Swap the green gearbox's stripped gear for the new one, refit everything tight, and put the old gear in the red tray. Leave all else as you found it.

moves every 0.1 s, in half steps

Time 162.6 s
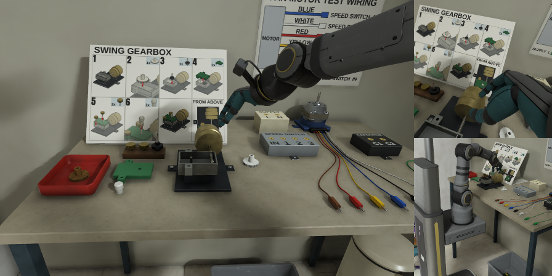C525 R509552383443582504503497600016t513519604i513559605m505536562e570494287

R616556529501494498500
R608566527501494498500
R599574525501494498500
R581570520
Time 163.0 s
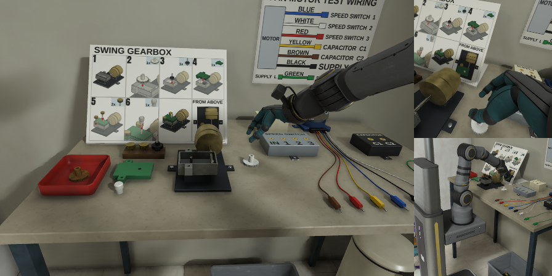C525 R528564387443582502499497600016t513519604i513559605m505536562e571495290

R560560515501496498500
R538542509
R518522505501498498500
hold
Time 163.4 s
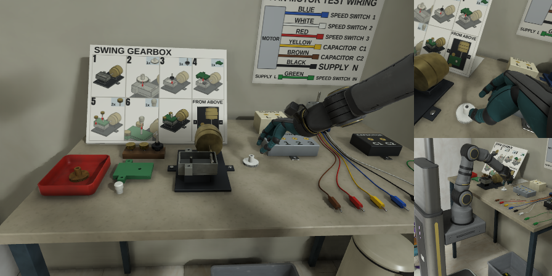C525 R534571389444583502498496600016t513519604i513559605m505536562e572496295

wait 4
R500500500
hold
hold
R499500502
hold
hold
hold
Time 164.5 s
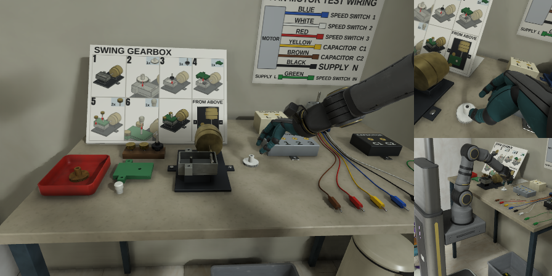C525 R534571389444583502498496600016t513519604i513559605m505536562e572496295

R494510501
R487520501
R483528500
R482528502
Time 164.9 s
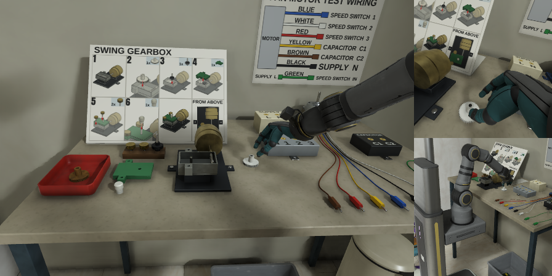C525 R532574389444583502498496600016t513519604i513559605m505536562e571496297

R484526501
R486524503
R492516502
hold
